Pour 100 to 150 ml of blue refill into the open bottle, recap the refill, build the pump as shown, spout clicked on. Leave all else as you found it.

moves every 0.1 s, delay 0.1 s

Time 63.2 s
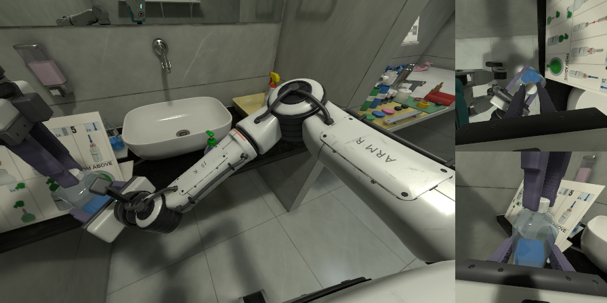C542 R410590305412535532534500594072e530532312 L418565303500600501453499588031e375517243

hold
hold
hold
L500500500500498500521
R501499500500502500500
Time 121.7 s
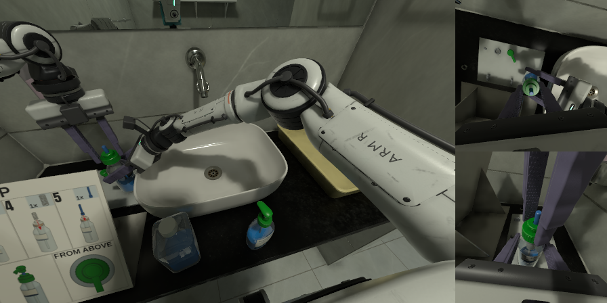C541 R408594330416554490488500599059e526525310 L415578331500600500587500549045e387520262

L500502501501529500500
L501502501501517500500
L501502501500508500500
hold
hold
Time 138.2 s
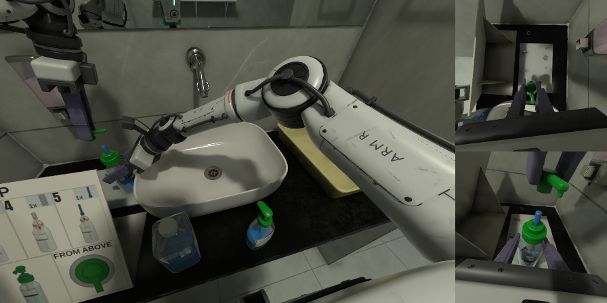C542 R408594330416554491489500599059e526524309 L411558331476597490459500591026e403505268

L509506500e505494500
L509507500e503497501
L506510500
L503511500
L501510500
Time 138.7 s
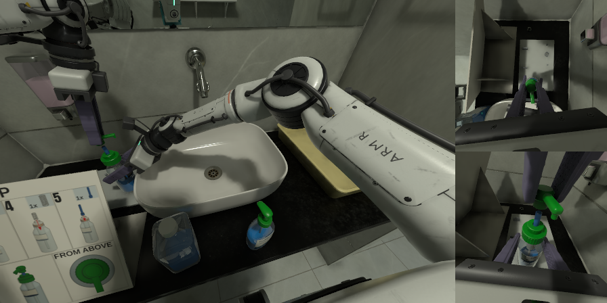C542 R408594330416554491489500599059e526524309 L415563331476596490459500591026e404504268

L501508500
L500508500
L500509500
L500509500
L500508500
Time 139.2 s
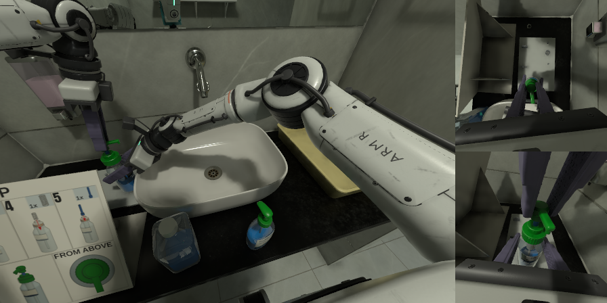C542 R408594330416554491489500599059e526524310 L415567331476596490459499591026e403506269

L500510500
L500512500
L500512500
L500511500
L500508500
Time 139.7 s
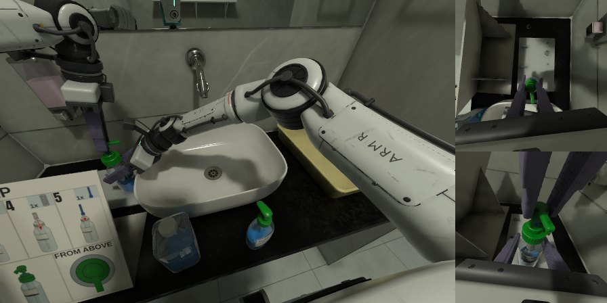C541 R408594331416554491489500599059e526525310 L415567332475596490459498591026e402507269

L500504500
L500502500
L500500500
hold
hold
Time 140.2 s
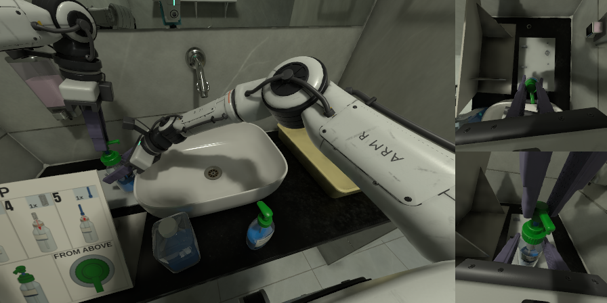C542 R408594330416554491489500599059e526524309 L415567331476596490459499591026e403506269

R500500500500500500529 L501500500500500500521
hold
hold
L500500500
hold
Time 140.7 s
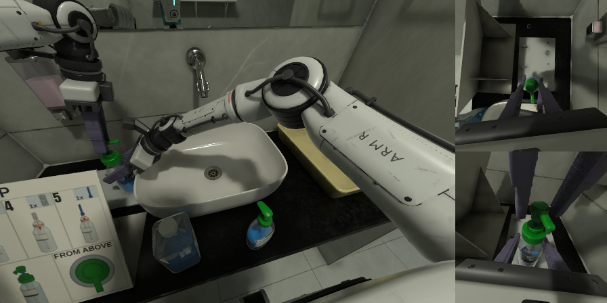C542 R408594330416554491489500599064e527524310 L415567331476596490459499591047e403506269

hold
hold
hold
R503498501 L500498500
R509493501 L500493500
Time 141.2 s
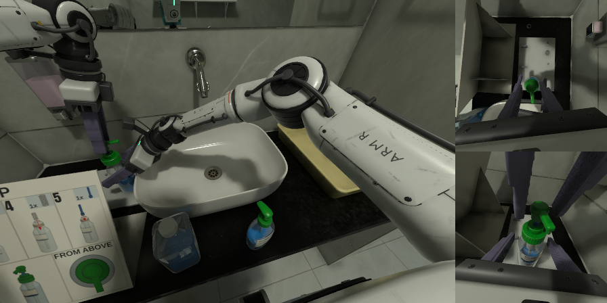C542 R408594330416554491489500599088e526524309 L415567331476596490459499591047e403507269

R518485502 L501487499
R526478503500501501500 L501481496
R531476504 L501479490e501485491
R531478503 L501481481e496480483
R529481503 L502486473e488483479
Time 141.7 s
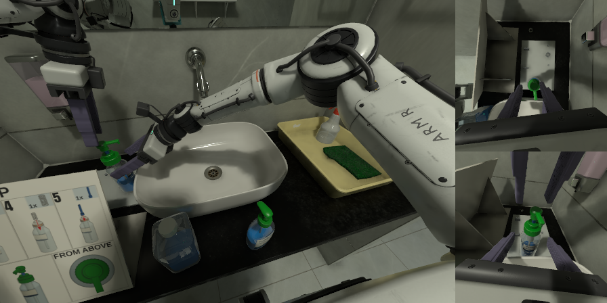C542 R419585332416553492491499600088e539515312 L415559329476596490459499591047e403502267

R526484503 L503492468e483489478
R521488503 L503496471e485493481
R514492501 L502497480
R508495501 L501498489
hold
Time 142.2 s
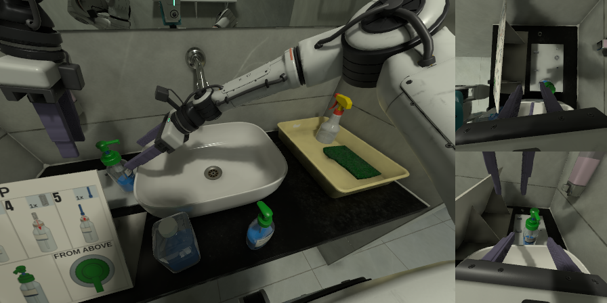C541 R432577333416553492490499600088e551508311 L417555315475596490459499591047e396496256

hold
hold
hold
hold
hold
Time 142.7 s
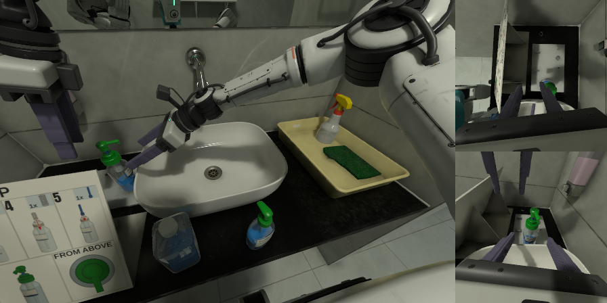C542 R433576333416553492490500600088e551507311 L417555314476596490459499591047e396496256

R499500501
hold
R500500500
hold
hold
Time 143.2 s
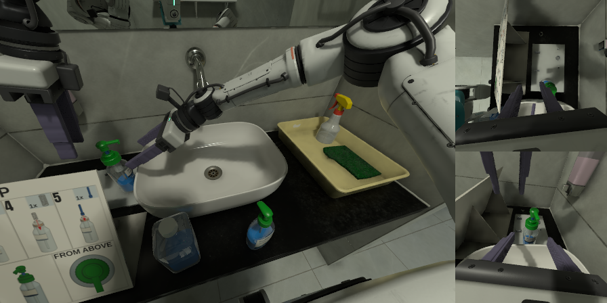C542 R432576333416553492490500599088e551507311 L417555314476596490459499591047e396496256

hold
hold
hold
hold
hold
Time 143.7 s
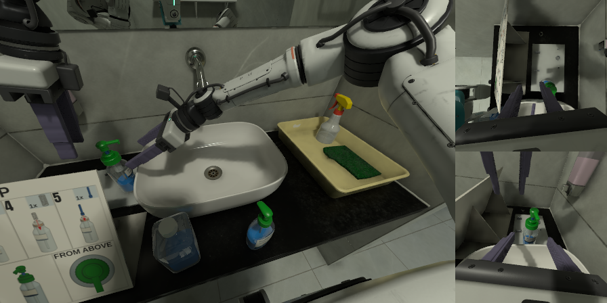C542 R432576333416553492490500600088e551507311 L417555314476596490459499591047e396496256

hold
hold
hold
hold
hold
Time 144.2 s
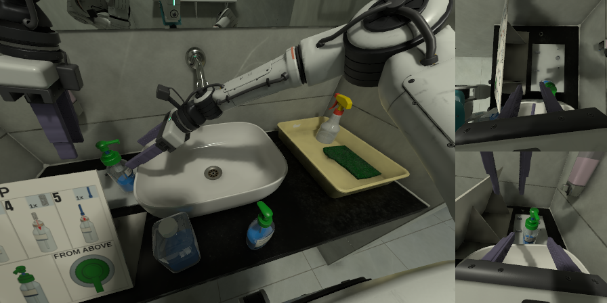C542 R432576333416553492490500600088e551507311 L417555314476596490459499591047e396496256

hold
hold
hold
hold
hold
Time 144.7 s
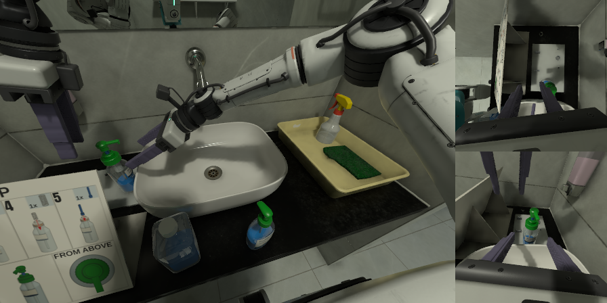C542 R432576333416553492490500600088e551507311 L417555314476596490459499591047e396496256

done
